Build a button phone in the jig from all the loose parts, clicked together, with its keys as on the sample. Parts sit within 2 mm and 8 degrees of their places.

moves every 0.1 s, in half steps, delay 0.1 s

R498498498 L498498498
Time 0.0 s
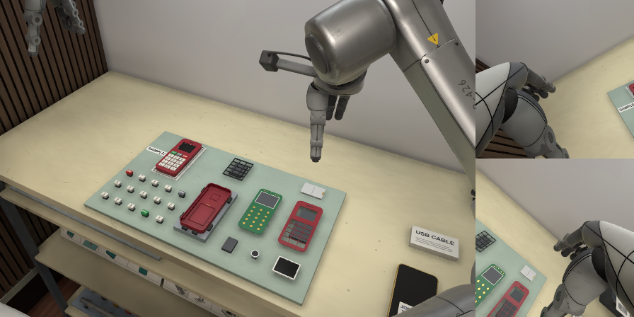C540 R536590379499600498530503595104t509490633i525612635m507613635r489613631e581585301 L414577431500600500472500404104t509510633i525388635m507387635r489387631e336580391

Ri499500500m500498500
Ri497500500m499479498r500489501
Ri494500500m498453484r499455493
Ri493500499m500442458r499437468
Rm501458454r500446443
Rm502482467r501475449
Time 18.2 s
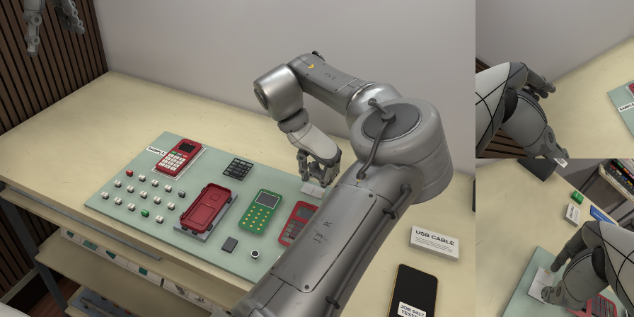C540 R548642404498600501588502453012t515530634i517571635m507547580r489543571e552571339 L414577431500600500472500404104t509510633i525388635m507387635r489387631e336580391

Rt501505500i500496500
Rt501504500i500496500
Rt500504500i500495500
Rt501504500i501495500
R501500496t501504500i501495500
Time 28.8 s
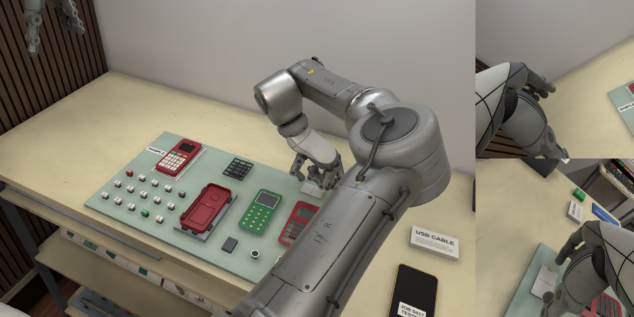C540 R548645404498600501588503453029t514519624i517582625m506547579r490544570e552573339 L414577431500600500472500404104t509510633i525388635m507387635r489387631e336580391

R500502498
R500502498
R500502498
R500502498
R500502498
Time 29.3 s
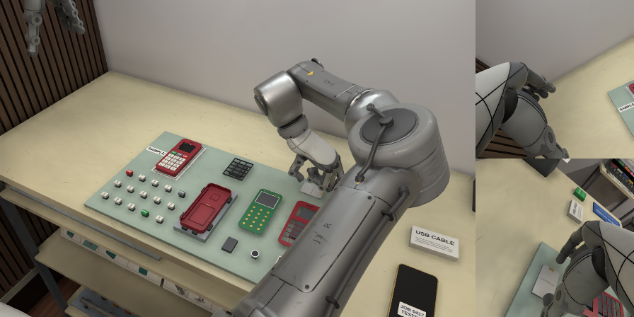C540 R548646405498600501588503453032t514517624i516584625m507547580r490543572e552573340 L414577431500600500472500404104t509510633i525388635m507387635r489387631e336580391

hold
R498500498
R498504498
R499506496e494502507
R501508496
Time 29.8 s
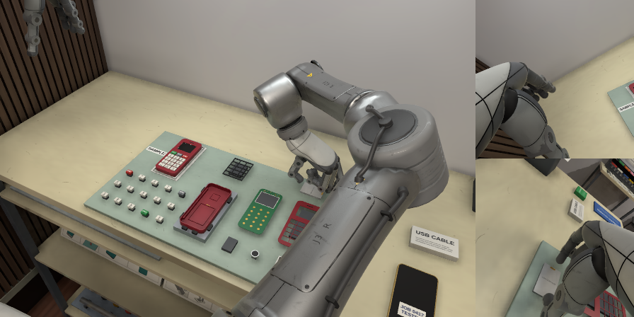C540 R548647405498600501588503453032t514517624i516584625m507547580r490543572e552574340 L414577431500600500472500404104t509510633i525388635m507387635r489387631e336580391

R500510498
R500510498
R500508498
hold
hold
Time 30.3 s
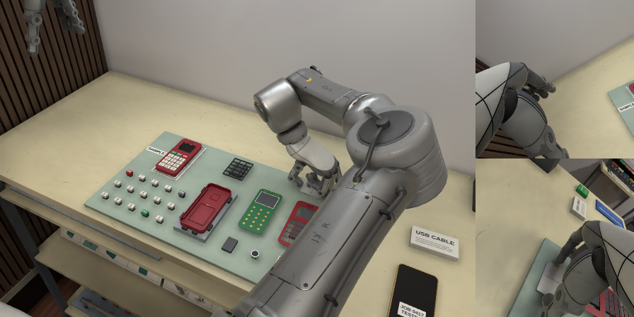C540 R548650404498600501588503453032t514517624i516584625m507547580r490543572e552574340 L414577431500600500472500404104t509510633i525388635m507387635r489387631e336580391

hold
R500500498t500502498i500498498
R500502498t500503500i500498500m500500499r500500499
R500504498t500501499i500500499m501500500
R498504498t500501500i500499500m500500499
Rt500504500i501496499m500500497r500501497
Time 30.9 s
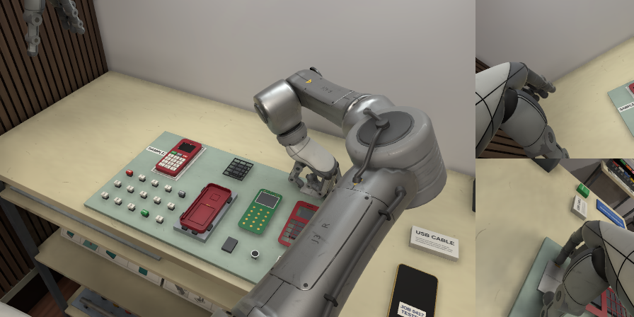C540 R548651405498600501588503453029t514519623i516582624m507547580r490543571e552575340 L414577431500600500472500404104t509510633i525388635m507387635r489387631e336580391

Rt500504500r500500497
Rt500504499m500500497r500500497
Rt500505499i500496499m500500497r500500497
Rt500504499m500500497r500500497
Rt500505499i500495498m500500497r500500497
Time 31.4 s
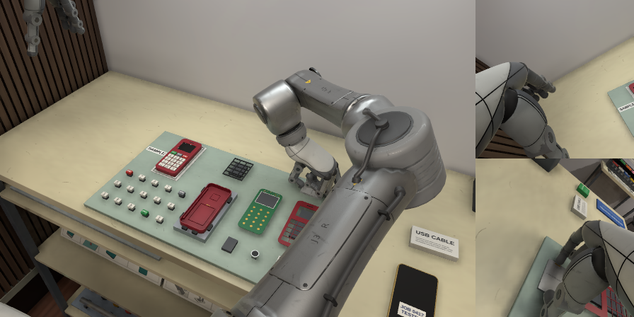C540 R548651405498600501588503453026t515521622i517580624m507547575r490544566e552575341 L414577431500600500472500404104t509510633i525388635m507387635r489387631e336580391

Ri501495499m500500497r500500497
Rt500505499m500500497r499501498
Rt500505499m500500497r499501498
R500494498
R500490498m500501499r500501499
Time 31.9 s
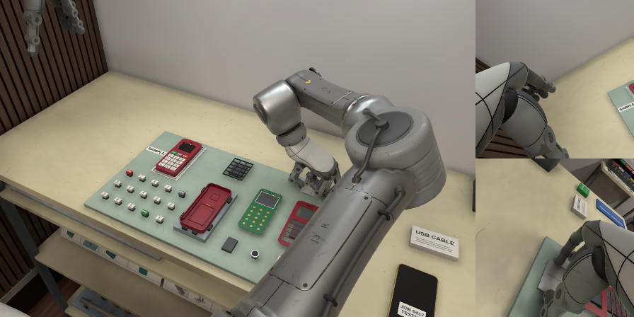C540 R548651404498600501588502453026t515521622i517580623m507547571r489545563e552575341 L414577431500600500472500404104t509510633i525388635m507387635r489387631e336580391

R502486498
R500486498
R498486498
R498486498
hold
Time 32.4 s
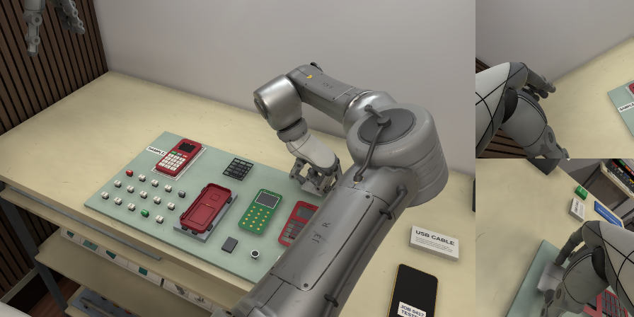C540 R548647405498600501588503453026t515522622i517580623m507548570r489545562e552573340 L414577431500600500472500404104t509510633i525388635m507387635r489387631e336580391

hold
hold
R489486493500494500500
R479474491500486500500
R476468488500482500500
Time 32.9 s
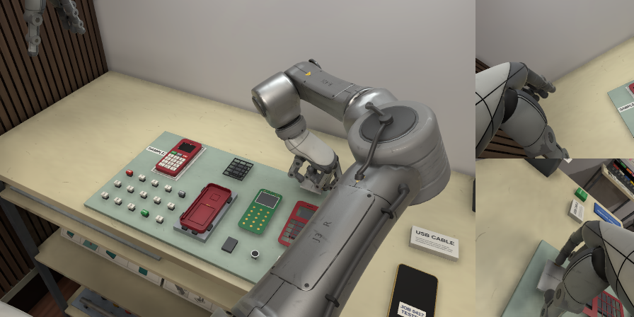C540 R546645404497600501590503456026t515522622i517580623m507548570r489545562e552572339 L414577431500600500472500404104t509510633i525388635m507387635r489387631e336580391

R478472489500482500500
R482484490500484500500
R481494492500486500500
R477498491500484500500
R474498488500482500500
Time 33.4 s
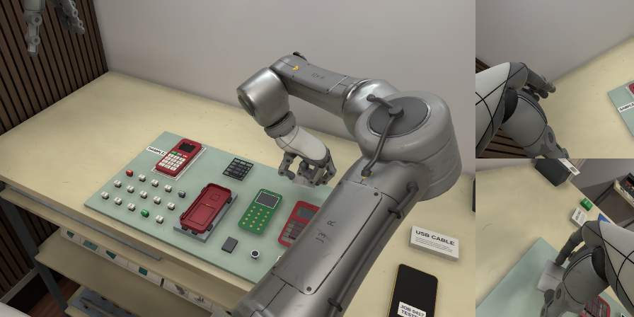C540 R540641402498600501596502471026t515522622i517580623m507548570r489545562e552567337 L414577431500600500472500404104t509510633i525388635m507387635r489387631e336580391

R471498485500480500500
R469498485500478500500
R466498488500476502500
R464496488500474502500
R462496485500472500500
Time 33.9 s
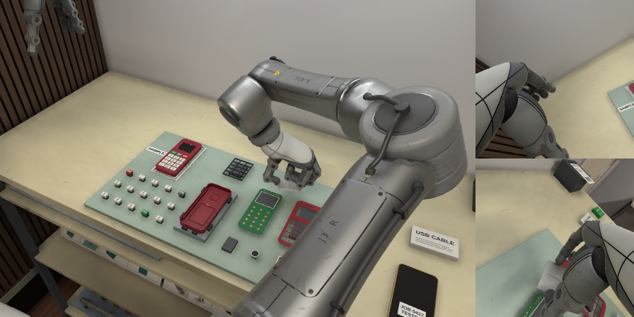C540 R532641399497600500600503492026t515522622i517580623m507548570r489545562e552565335 L414577431500600500472500404104t509510633i525388635m507387635r489387631e336580391

R463498481500472500500
R461498481500472500500
R460498485500472502500
R458498484500470502500
R459498482500468500500e492488500
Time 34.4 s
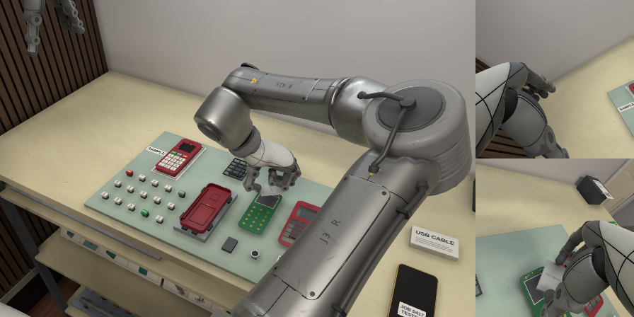C540 R521641395497600499598503519026t515522622i517580623m507548570r489545562e552562334 L414577431500600500472500404104t509510633i525388635m507387635r489387631e336580391

R457498482500468500500
R455496482500470502500
R457498482500470502500
R459500480500470500500
R459502480500470500500
